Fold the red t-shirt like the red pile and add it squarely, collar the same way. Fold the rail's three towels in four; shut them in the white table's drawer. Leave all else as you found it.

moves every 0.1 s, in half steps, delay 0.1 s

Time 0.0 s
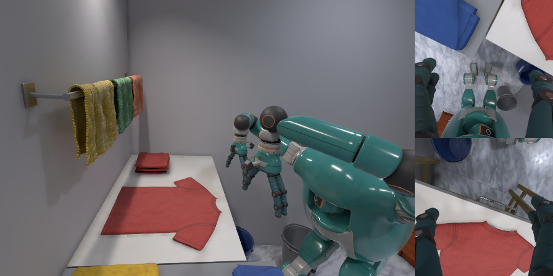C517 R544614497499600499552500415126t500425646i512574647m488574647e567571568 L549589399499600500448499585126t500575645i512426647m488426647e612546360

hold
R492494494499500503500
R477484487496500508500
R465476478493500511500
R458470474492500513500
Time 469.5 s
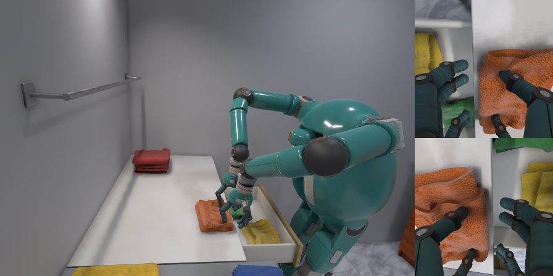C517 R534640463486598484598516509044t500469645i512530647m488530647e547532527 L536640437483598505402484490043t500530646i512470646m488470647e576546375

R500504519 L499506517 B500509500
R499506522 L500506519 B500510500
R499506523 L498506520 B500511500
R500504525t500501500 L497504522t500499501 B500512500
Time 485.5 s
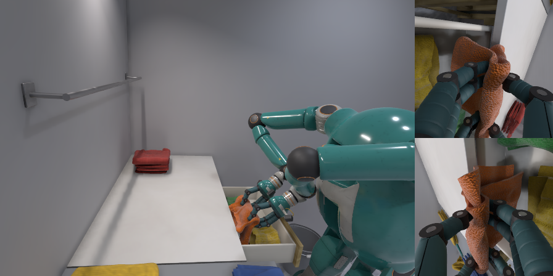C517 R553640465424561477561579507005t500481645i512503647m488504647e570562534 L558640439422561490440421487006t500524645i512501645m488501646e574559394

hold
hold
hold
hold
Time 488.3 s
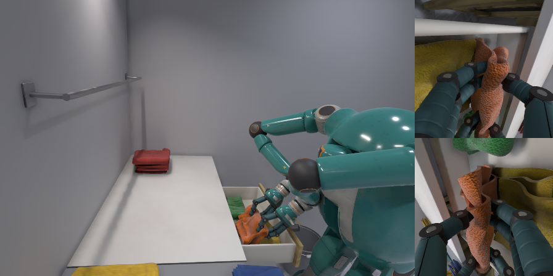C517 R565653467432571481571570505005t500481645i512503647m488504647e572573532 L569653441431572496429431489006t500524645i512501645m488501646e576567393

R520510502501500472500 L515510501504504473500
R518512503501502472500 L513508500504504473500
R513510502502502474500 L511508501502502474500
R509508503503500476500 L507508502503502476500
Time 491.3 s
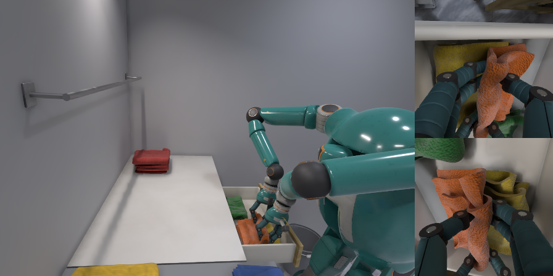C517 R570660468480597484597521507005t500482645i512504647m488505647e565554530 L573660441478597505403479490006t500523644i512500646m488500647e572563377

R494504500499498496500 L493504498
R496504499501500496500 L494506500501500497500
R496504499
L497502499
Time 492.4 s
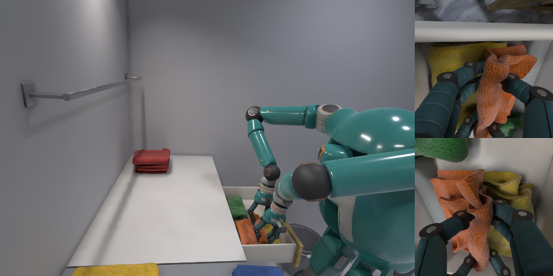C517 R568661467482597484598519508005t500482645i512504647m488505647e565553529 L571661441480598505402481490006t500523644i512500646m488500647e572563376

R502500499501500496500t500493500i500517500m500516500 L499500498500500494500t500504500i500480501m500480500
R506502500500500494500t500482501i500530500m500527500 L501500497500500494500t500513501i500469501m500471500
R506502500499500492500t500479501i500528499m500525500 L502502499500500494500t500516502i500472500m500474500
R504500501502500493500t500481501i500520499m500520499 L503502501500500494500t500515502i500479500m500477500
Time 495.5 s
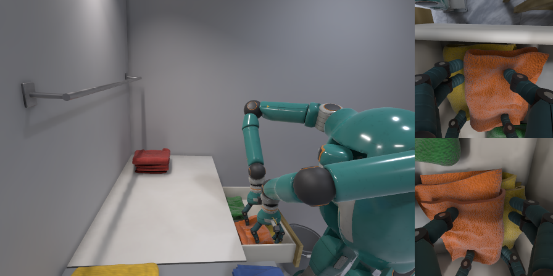C517 R568661468510599486599491510074t500453645i512544647m488545647e561545522 L573661441508599507401508491056t500537646i512464647m488464647e572564372

R493500504499500498500
R493500504499500498500t500499500e505504509
R492500503t500501500e506510513
R494500502501500497500t500502500e506510511
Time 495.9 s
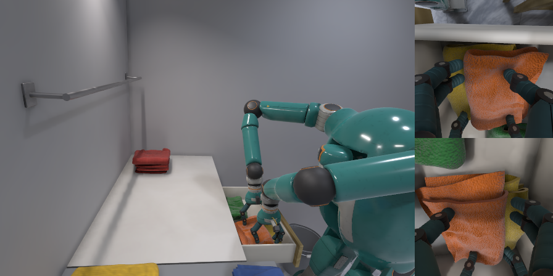C517 R567661469512598487599489510080t500449645i512545646m488546647e561545522 L573661441508599507401508491056t500537646i512464647m488464647e572564372

R495500504t500502500
Rt500502500 Lt500499499
R498502501t500502500
hold
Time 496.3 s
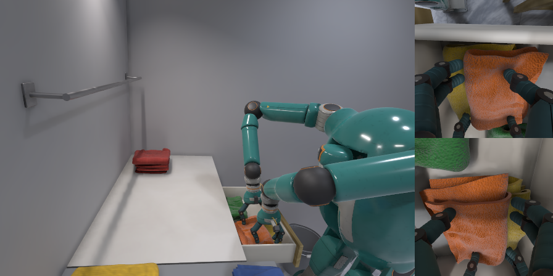C517 R566661469513598487599488510078t500451645i512545646m488546647e562546524 L573661441508599507401508491056t500537646i512464647m488464647e572564372

hold
Rt500501500
hold
Rt500501500 Lt500500501
R500498500t500501500
R502490499 L503492501
R502482499 L504482501
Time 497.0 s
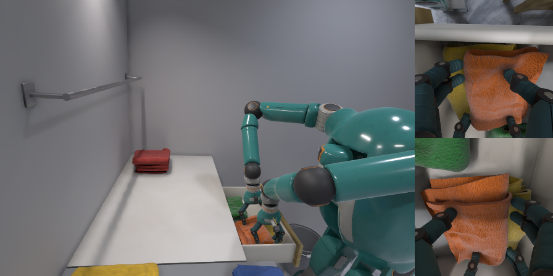C517 R566661469513598487599488510076t500453645i512545646m488546647e562546524 L573661441508599507401508491056t500537646i512464647m488464647e572564372

R502478499 L504478501
R504474501 L503476501
R504472501 L503472501
R505470503 L502468499
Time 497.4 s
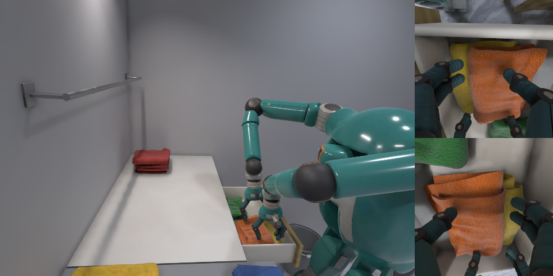C517 R566656469513598487599488510076t500453645i512545646m488546647e562543526 L574655441508599507401508491055t500537646i512464647m488464647e571561372

R505468503499500504500 L504466499499500503500
R504464505499500511500 L502462499500498506500
R505464509498500513500 L502462499501498508500
R504466511498500513500 L501464497499500509500
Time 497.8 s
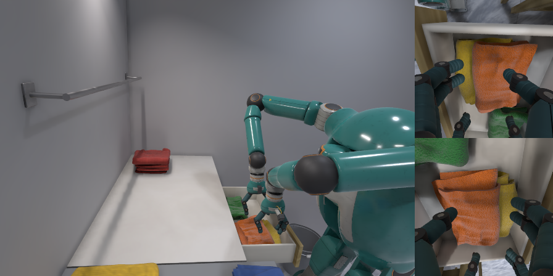C517 R567648470507599487599494510076t500453645i512545646m488546647e564537529 L574647441504600507401505490055t500537646i512464647m488464647e570556370

R502470512498502513500 L501466497499500509500
R501472515499502511500 L499466498499500509500
R501476515499500509500 L500470500498500507500e497470503
R500478513499500509500 L500474500499500504500e499472503
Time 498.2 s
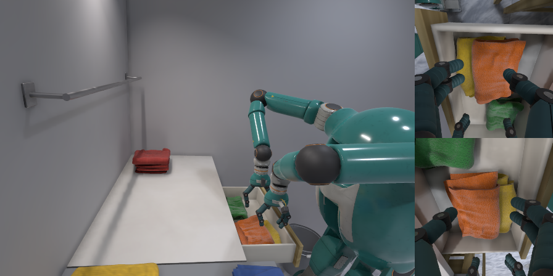C517 R567642473498599485600503509076t500453645i512545646m488546647e569533536 L574640440498600506400498491055t500537646i512464647m488464647e569549370

R502482512501500508500 L501478497499500504500
R499484509500500506500 L499480498499500504500
R500492506 L500490500
hold
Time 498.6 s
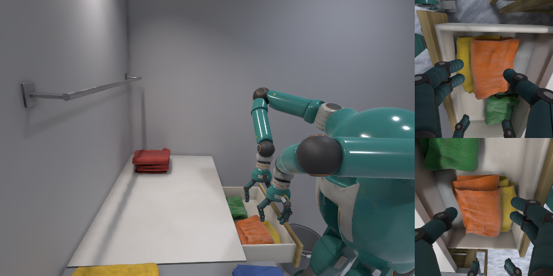C517 R567638476493599485599509509076t500453645i512545646m488546647e573531540 L574635440494600506401495490055t500537646i512464647m488464647e569544370

R500500500
hold
R501500502
R498502513 L501498496501500502500
R496502525501500502500 L500494494
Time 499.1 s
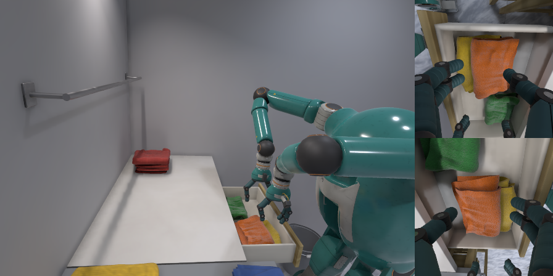C517 R567638476493599485599508509076t500453645i512545646m488546647e573530541 L574635440494600506401495490055t500537646i512464647m488464647e569544370

R495502529 L501494491
R497502530 L501494489499500503500
R496504533 L501494489
R493506536499498503500e531504530 L501492489
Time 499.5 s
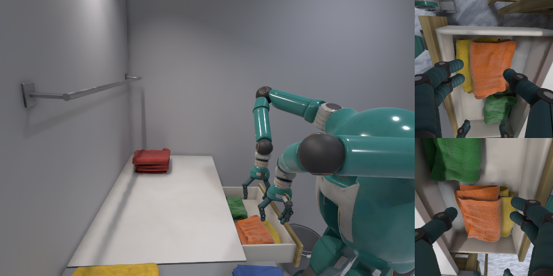C517 R566638483492599485599509509076t500453645i512545646m488546647e577529545 L574634438493600506401493491055t500537646i512464647m488464647e569542368

R493508536e531506530 L500492487501500502500
R494510540e527500523 L502490487
R493512542e529504524 L502490487499500503500
R491514543501498502500e532508527 L501490485499500504500
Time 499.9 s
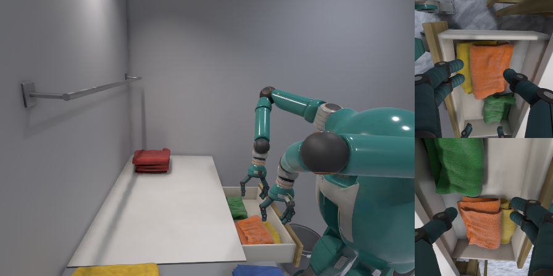C517 R565640491491598485599510510076t500453645i512545646m488546647e584530550 L575632435491599506401492491055t500537646i512464647m488464647e569541366

R494516546 L501490483
R494516546 L501488483499500503500
R494518544499498503500e524508515 L501488483499500503500
R492522547e525510517 L501490483499498504500
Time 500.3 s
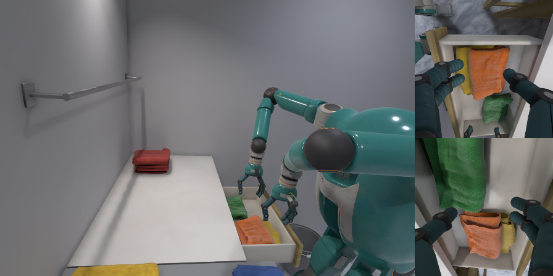C517 R563644501490598485599511511076t500453645i512545646m488546647e590531555 L575629432489599505401489491055t500537646i512464647m488464647e569538363

R492524547e519510513 L503490484
R492526547 L503488482501500502500
R494530544 L501488483501500502500
R495532542 L501492485499500503500
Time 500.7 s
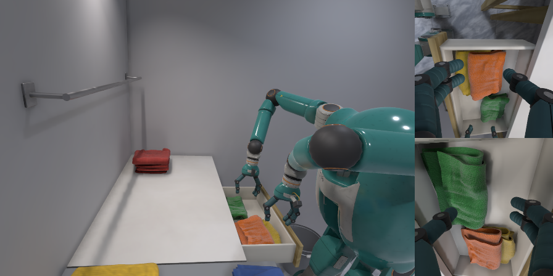C517 R561649512490598484599512512076t500453645i512545646m488546647e594533558 L575627428486599506401487490055t500537646i512464647m488464647e570535359

R494532534 L499490485499500503500
R496532527 L500490487499500503500
R495530516e496524501 L502492487
R497530509 L500492487501500502500
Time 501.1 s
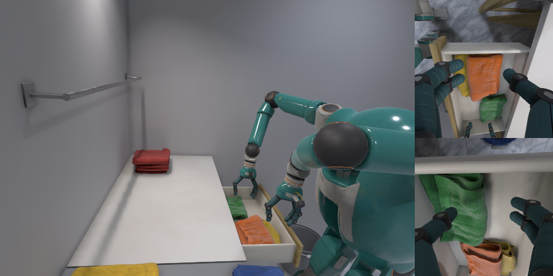C517 R560656519490598484599512512076t500453645i512545646m488546647e593536558 L575625425485599505402485490055t500537646i512464647m488464647e571534356

R497530505501500497500 L501494489501500502500
R496526501 L501492491499500503500
R498528501 L501494491499500503500
R498526501 L499496492
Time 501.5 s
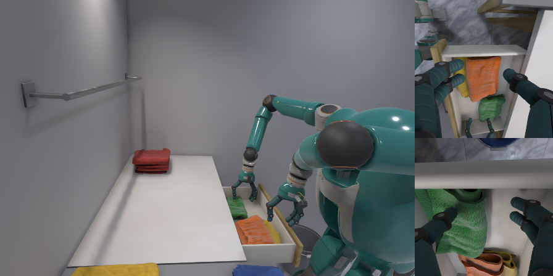C517 R559663520491598485599511512076t500453645i512545646m488546647e590541557 L575623422483598505402483490055t500537646i512464647m488464647e571532354

R498516501499500498500 L501498496
hold
hold
L500500500
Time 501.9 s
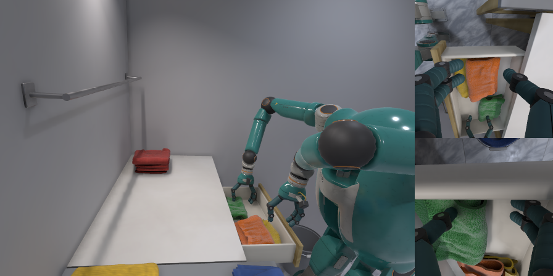C517 R559666520492598484599510512076t500453645i512545646m488546647e588543556 L575623421483598505402483490055t500537646i512464647m488464647e572532353

hold
R497500499
R494500500
R491500499
R489502499
R487502500
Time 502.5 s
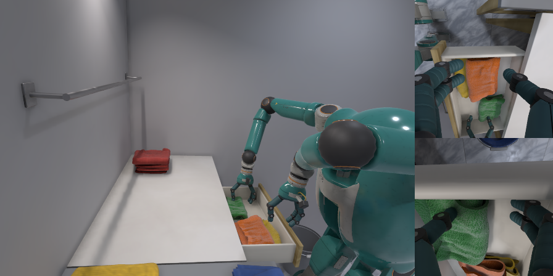C517 R558666520492598484599510512076t500453645i512545646m488546647e588543555 L575623421483598505402483490055t500537646i512464647m488464647e572532353

R487502500
R487502498501500497500
R487502498
R489500499
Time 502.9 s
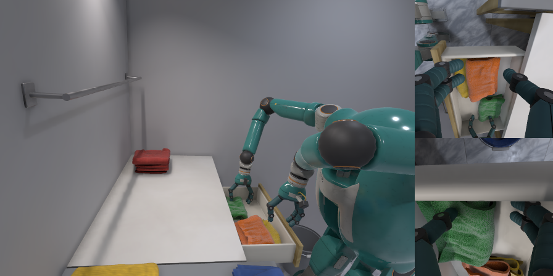C517 R555666519492599485599509512076t500453645i512545646m488546647e586544554 L575623421483598505402483490055t500537646i512464647m488464647e572532353

R489500499
R489500499t500499500
R492502501
hold
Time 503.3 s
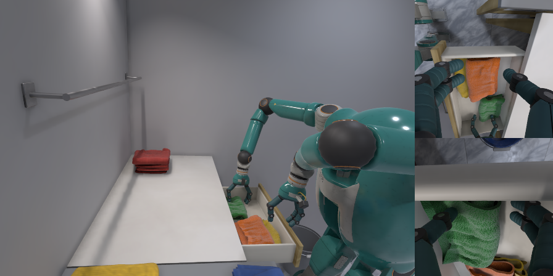C517 R553666519493599485599509512075t500453645i512545646m488546647e585544553 L575623421483598505402483490055t500537646i512464647m488464647e572532353

hold
hold
R497484499t500508500i500491500m500492499
R496468499t500512500i500488500m500489499
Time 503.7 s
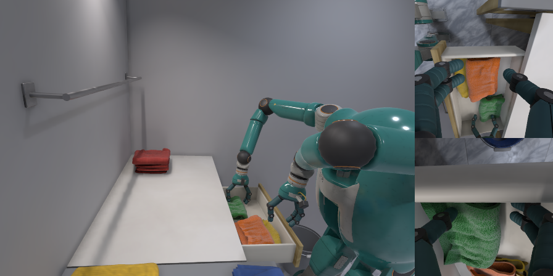C517 R552666519493599485599509512075t500453645i512545646m488546647e584544553 L575623421483598505402483490055t500537646i512464647m488464647e572532353

R496460499t500512500i500488500m500488500
R500460500t500512500i500488500m500488500
R502458499t500501500i500499500m500499500
R504458501t500505499i500496499m500496499
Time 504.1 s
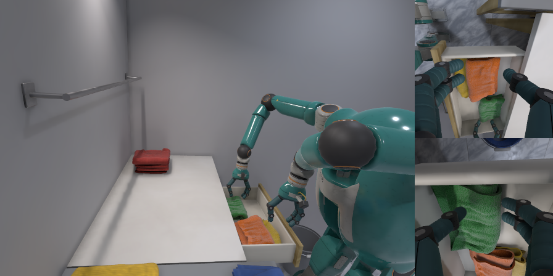C517 R552657519493599485599509512047t500468645i512531647m488532646e588539555 L575623421483598505402483490055t500537646i512464647m488464647e572532353

R506458500t500503500i500497500m500497500
R511460501499498503500t500504500i500495500m500496500
R515460499499498509500t500504501m500496501
R519462500499500515500t500502500i500499500m500499500
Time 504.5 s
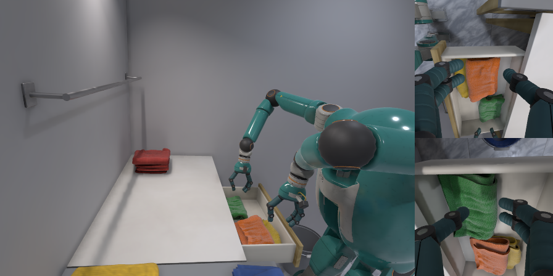C517 R553648519491598485599511512041t500471645i512528646m488529646e594533558 L575623421483598505402483490055t500537646i512464647m488464647e572532353

R524462496496500520500t500509498i500494499m500493499
R530466494497498522500t500502500i500499500m500498500
R531474492497498522500t500506498i500495499m500495499
R531484492495496523500t500496501i500501501m500501501
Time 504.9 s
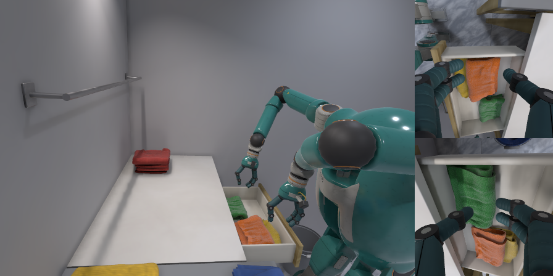C517 R559640518476596483596526513032t500476645i512525646m488525646e606529563 L575623421483598505402483490055t500537646i512464647m488464647e572532353

R530488490491496524500
R530490490489496525500
R528494489490496522500i500501500m500501500
R524496490492496520500
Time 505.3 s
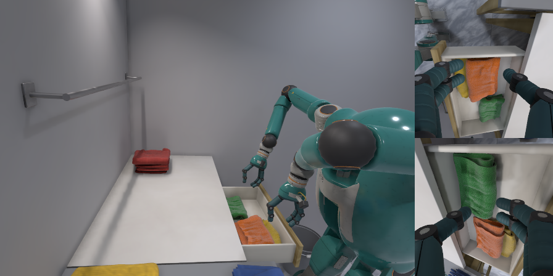C517 R565637516460589476589543513035t500473645i512525647m488526647e616527566 L575623421483598505402483490055t500537646i512464647m488464647e572532353

R522496489491496518500
R522496489491496518500
R522496489492496520500
R525496487492494521500
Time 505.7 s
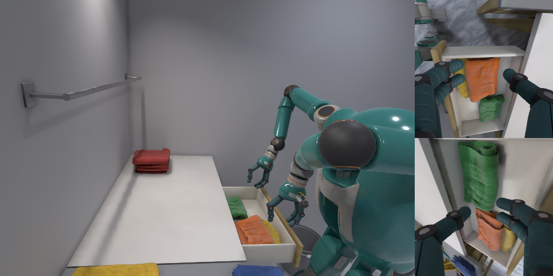C517 R570637514450581469582556513036t500473645i512526647m488526647e620526567 L575623421483598505402483490055t500537646i512464647m488464647e572532353

R530496484491494524500
R535496478488494527500
R539496477486494528500
R541498476488494527500
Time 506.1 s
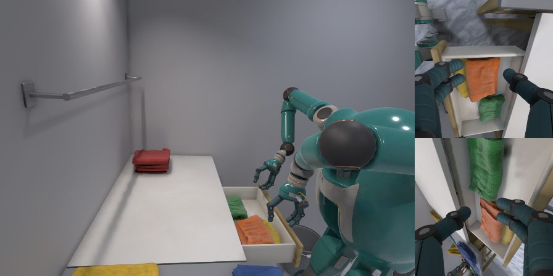C517 R577636510437568462570571511036t500473645i512526647m488526647e620529568 L575623421483598505402483490055t500537646i512464647m488464647e572532353

R542500475488494527500
R547502476490494527500e489560506
R555502475491494524500e495564504
R561504474492494521500e499568503
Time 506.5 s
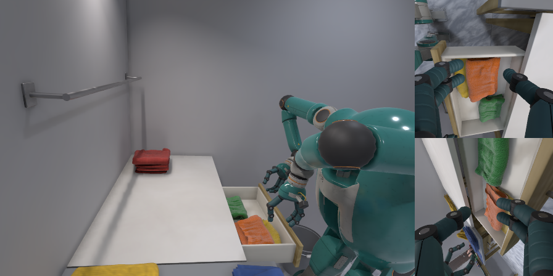C517 R587635505427551454554584507036t500473645i512526647m488526647e617540569 L575623421483598505402483490055t500537646i512464647m488464647e572532353

R566510472494494521500
R563518473496496518500 L500502500500500500500
R551520477498498513500
R542530480501500508500
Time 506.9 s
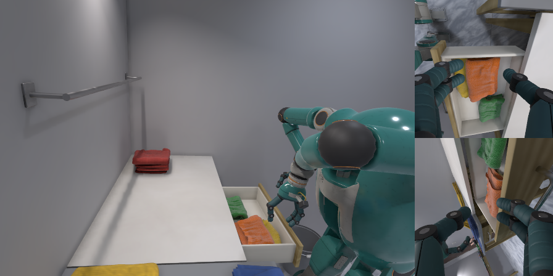C517 R601638499423537449541591505036t500473645i512526647m488526647e617557568 L575623421482598505402483490055t500537646i512464647m488464647e572532353

R534544480501504504500
R524552484502506499500
R515550489503506497500
R510544491506508494500e501544483
